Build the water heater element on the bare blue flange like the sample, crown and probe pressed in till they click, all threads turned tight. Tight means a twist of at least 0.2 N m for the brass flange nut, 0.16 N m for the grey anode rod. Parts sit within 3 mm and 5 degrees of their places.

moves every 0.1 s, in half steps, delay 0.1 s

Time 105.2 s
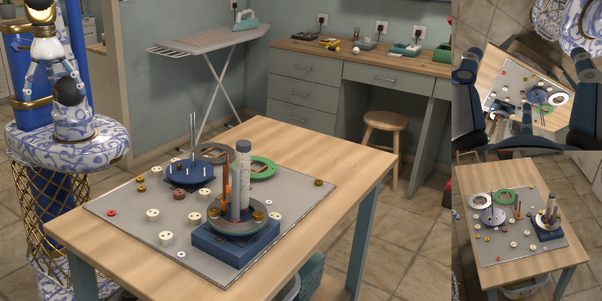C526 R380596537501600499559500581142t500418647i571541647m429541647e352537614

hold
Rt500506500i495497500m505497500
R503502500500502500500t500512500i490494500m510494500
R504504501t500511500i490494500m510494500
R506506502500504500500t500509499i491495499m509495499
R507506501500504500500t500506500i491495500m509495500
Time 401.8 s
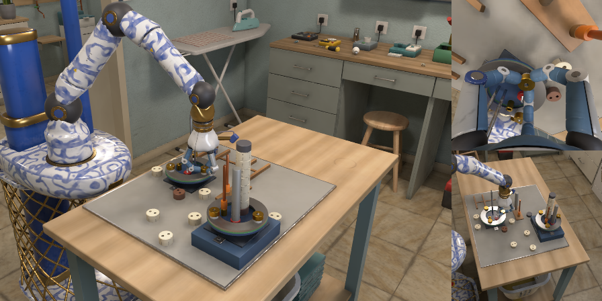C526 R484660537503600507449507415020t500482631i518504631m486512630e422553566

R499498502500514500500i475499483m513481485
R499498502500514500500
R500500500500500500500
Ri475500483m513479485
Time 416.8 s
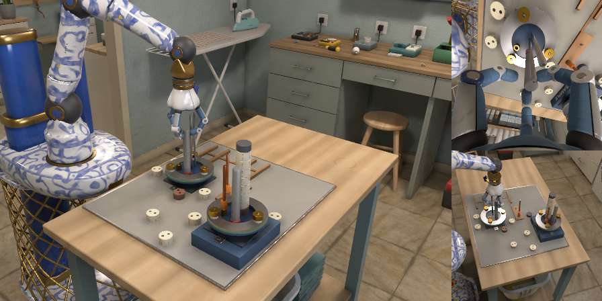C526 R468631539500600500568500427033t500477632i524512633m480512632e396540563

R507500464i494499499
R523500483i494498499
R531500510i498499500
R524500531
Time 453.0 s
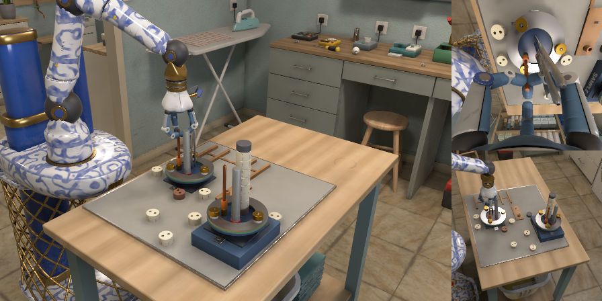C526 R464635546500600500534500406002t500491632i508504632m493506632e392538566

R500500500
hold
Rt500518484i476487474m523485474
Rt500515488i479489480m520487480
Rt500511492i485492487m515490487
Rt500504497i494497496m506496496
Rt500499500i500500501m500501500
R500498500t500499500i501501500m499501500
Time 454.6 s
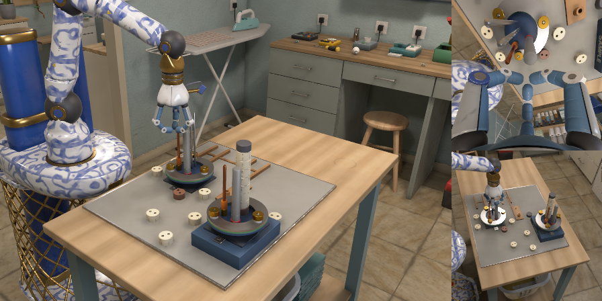C526 R462628532499600501483501401012t500485632i512506632m488508632e392539564

R507544436497580500500m499500500
R511546457497566500500m499500500
R511540478497548500500
R508524491498526499500
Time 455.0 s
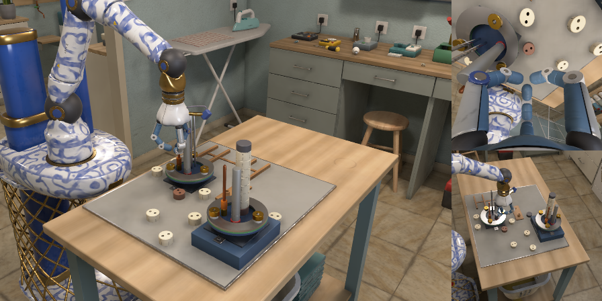C526 R464636522499600501440500420013t500485632i513507633m487508633e400541562

R504508498498508499500
hold
R499498502500500500500
hold
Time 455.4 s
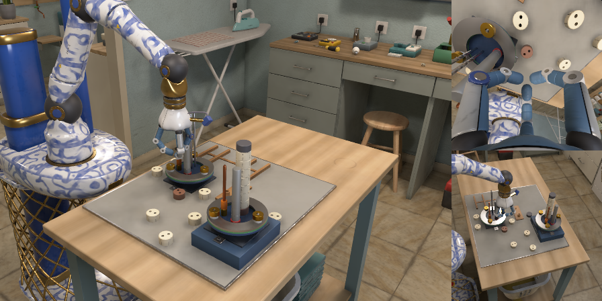C526 R464638521499600500434500425013t500485632i513507633m487507633e403542562

Ri501501500
R500500500t500492506i507505506m493504506
Rt500475514i525515515m475514515
Rt500452516i543525516m456525516
Rt500447508i545526508m455526508
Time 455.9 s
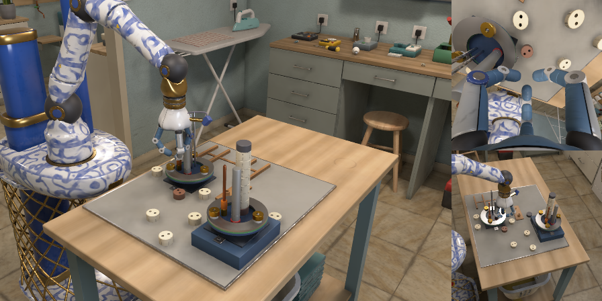C526 R464638521499600500434500425046t500469643i527516644m473516644e403542562

Rt500459500i536521499m464521499
Rt500478497
hold
hold
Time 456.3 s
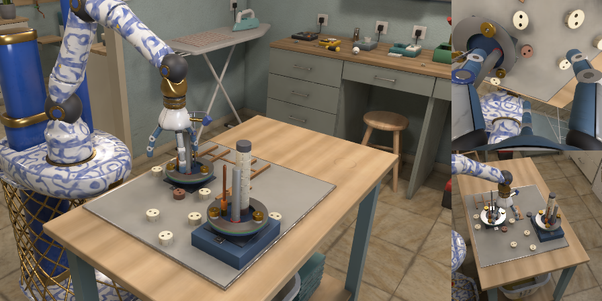C526 R464638521499600500434500425142t500420647i569540647m430540647e403542562

hold
R500502500t500505500i498499500m502499500
R500506500500502500500t500513500i493496500m507496500
R500508500500506500500i490494500m510494500
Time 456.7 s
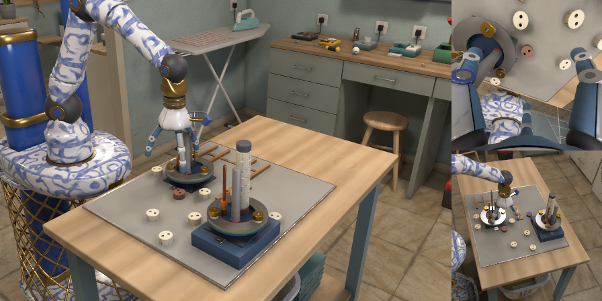C526 R464638521499600500434500425142t500421647i569540647m431540647e403542562

R501508498500506500500t500509499i490494499m509495499
R501510498500506500500t500506499i491495499m509495499
R500512500500506500500t500505500i490494500m509495500
R500512500500508500500t500505500i489494500m510494500
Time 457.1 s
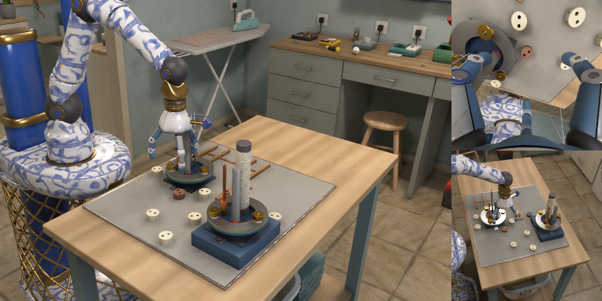C526 R465640521499600500431500427118t500433646i558533646m442534647e404542562

R502514501500508500500t500505500i489493500m510494500
R501516498500508500500t500507500i489494500m510494500
R501516498500508500500t500508500i489494500m510494500
R500516500500510500500t500508500i489494500m510494500
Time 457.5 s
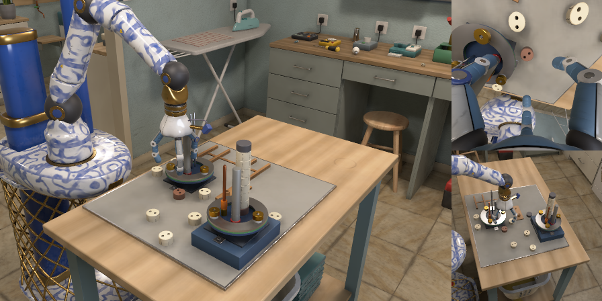C526 R465644521499600501426500432091t500441647i543525646m455526647e406543561

R500518500500512500500t500508500i490494500m510494500
R501520498498512499500t500508500i490494500m510494500
R501520498498512499500t500509500i491495500m511494500
R501520498500512500500t500512500i496497500m505497500
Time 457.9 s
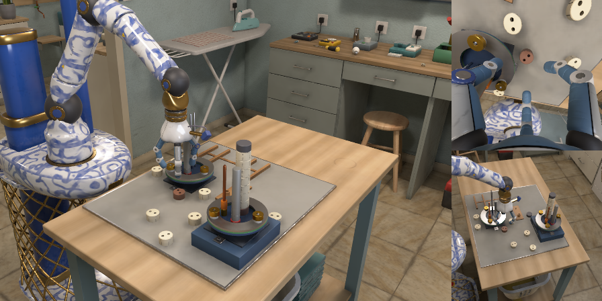C526 R465648521499600500421500439066t500452647i531518646m467519647e408544561

R501520498500512500500t500512500i497498500m505497500
R501520498500512500500t500512500
R500520500500512500500t500503499i493496498m508496498
R500520500500510500500t500514495i480488491m521488491
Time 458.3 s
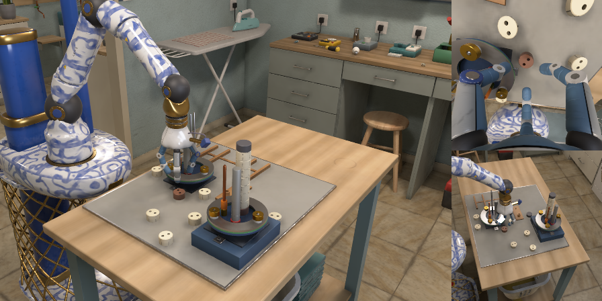C526 R465652521499600500416500446048t500466647i527516646m473516647e411546561

R501520498500510500500t500502500i498499500m502499500
R501516498500510500500t500511498i491495497m509495497
R500516500500510500500t500496502i511507504m488507504
R500514500500508500500i509505503
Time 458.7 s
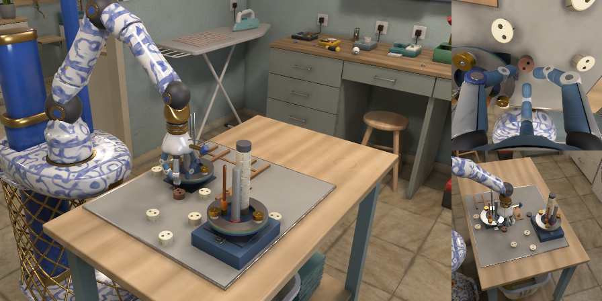C526 R465657520499600501412499453027t500474645i517510643m483510644e414547561

R501512498500508500500t500494502
R501512498498508499500m496502501
R500512500498506499500
R500510500500506500500
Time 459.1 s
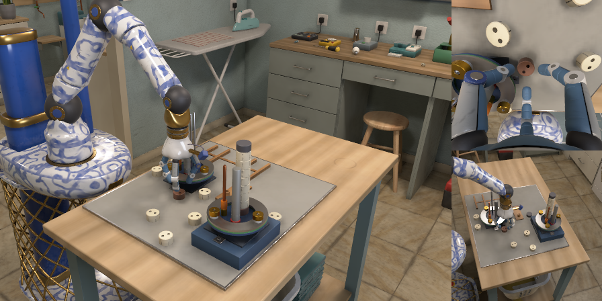C526 R466660520499600500409499459045t500469646i526515647m473515646e415548561

R500508500
R500506500500504500500
R500504500500504500500
R500504500
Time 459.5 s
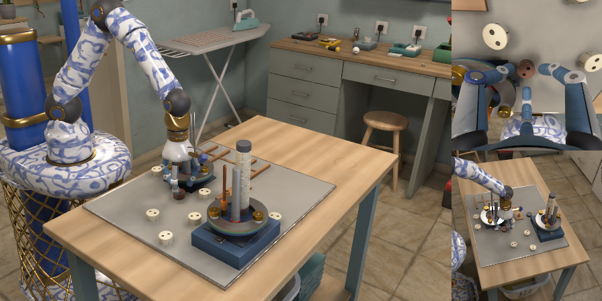C526 R466661520499600500408499462046t500469647i527515647m473515646e417549561

hold
hold
R500498500
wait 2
R500514497
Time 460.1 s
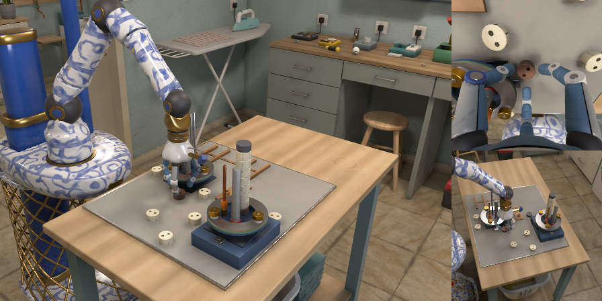C526 R466662520499600500407499462046t500469647i527515647m473515646e417549561

R498526493498500499500
R500528494
R500522497
hold
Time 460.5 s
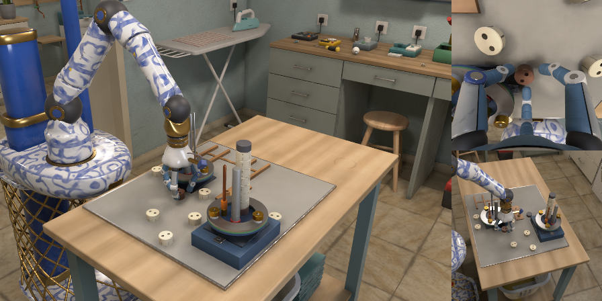C526 R466666519500600500407499462046t500469647i527515647m473515646e419551560

R500502500
hold
hold
Rt500503500i498499500m502499500
Rt500508500i496498500m504498500
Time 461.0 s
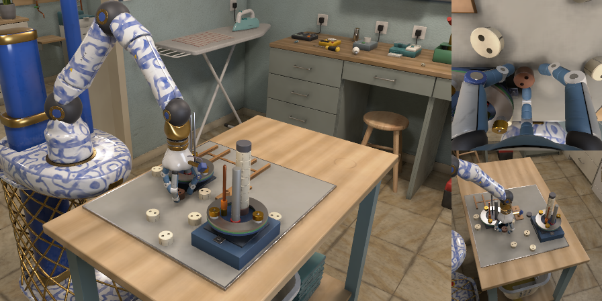C526 R466668519500600500407500462045t500469647i526515647m474515646e420551560

Rt500505500i496498500
Rt500505500i496498500m504498500
Rt500499500i496498500m499500500
Rt500501500i499500500m501499500
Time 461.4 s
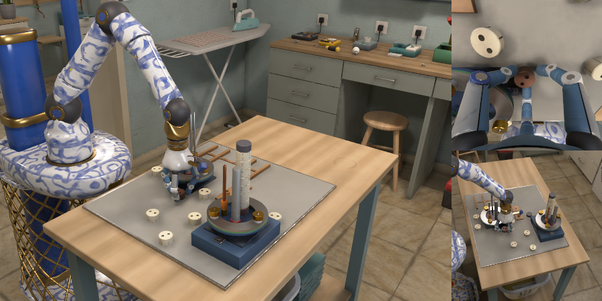C526 R466667519500600500407500462036t500474647i522513647m476514647e420551560

Rt500504498i496498498m505496498
Rt500508497i493496496m510494496
Rt500510496i491494495m512493495
Ri493496497m510493496
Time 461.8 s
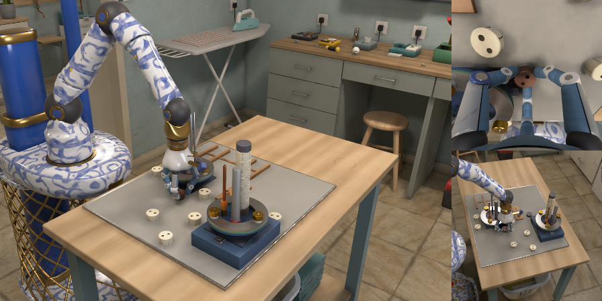C526 R466668519500600500407500462031t500476646i518510644m478514646e420551560

Rt500507498i495497499m508493497
Rt500505499i497499500m506494498
hold
R500496500m505494497
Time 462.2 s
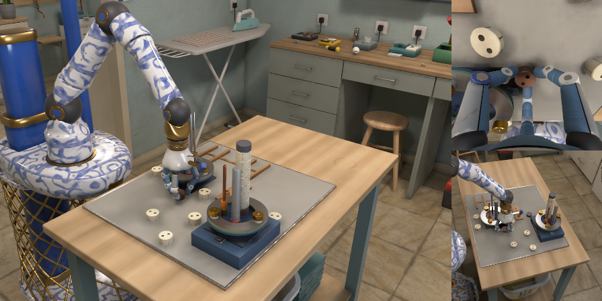C526 R466668519500600500407500462031t500476647i518511645m478514646e420551560

R500474500t500505498i498499499
R502448501500496500500m504494498
R510432506500474500500t500504498
R522426514500448500500
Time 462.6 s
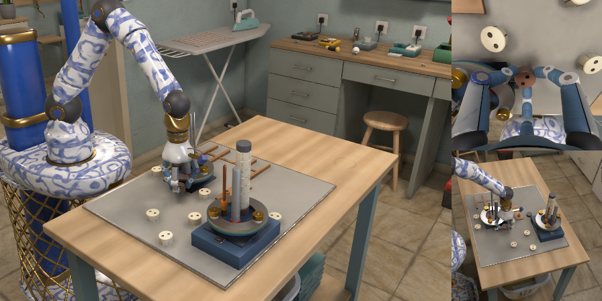C526 R467658520500600500411500455032t500476646i518511645m477514646e415548561

R530418520500430500500t500505498m505494498
R532410524502422501500m506494497
R532406524502420501500t500506498i498498499
R531408526502418501500
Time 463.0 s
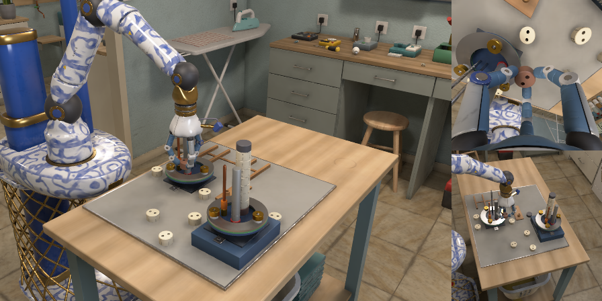C526 R473641524500600499443499418032t500475646i518511645m477513646e409545562

R525410532502416501500
R519412537503416500500
R512418542503416500500
R506424549502414501500
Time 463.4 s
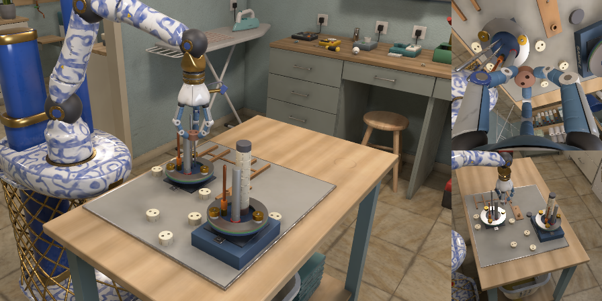C526 R477622532500600500503500400031t500475646i518510645m478513646e404543562

R498436561500414500500
R492450569502416501500
R487466562502430501500
R487478549502448501500
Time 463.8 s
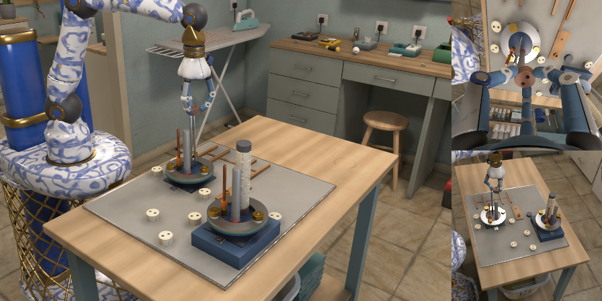C526 R477609545500600499561499421031t500475646i518510645m478513646e398540564

R492490528502472501500
R498498509
Rt500503499i500500499m503496499
hold
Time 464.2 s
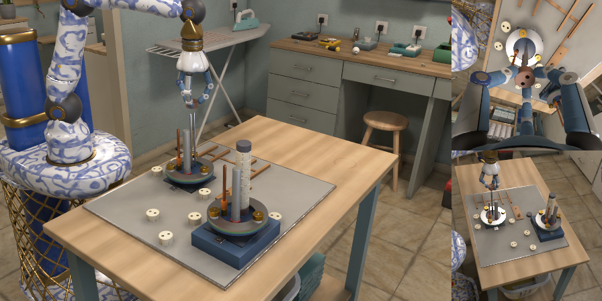C526 R475607550500600500575500433032t500475646i518510645m477513646e396539565

R500502500500500500500t500504499
R500516503500496500500i499500500
R500532506500494500500
R502532504500494500500
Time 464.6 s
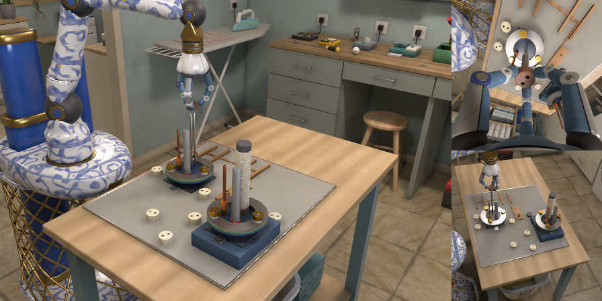C526 R475611551500600500576500435032t500475646i518511645m477513647e396539565

R502524501
R500512500
R500504500
hold
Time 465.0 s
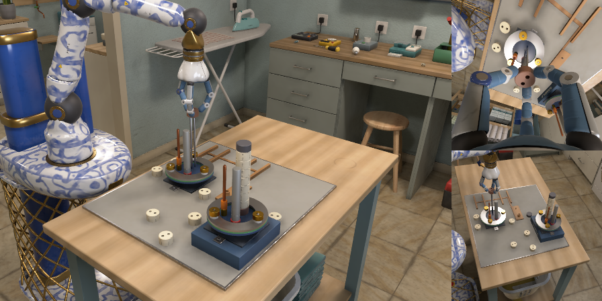C526 R476614551500600500577500436032t500475646i518511645m477513647e397540565

hold
R502518501497500510500t500503499i500499500
R504536501491500523500i501500500
R509540502487500534500e576530515
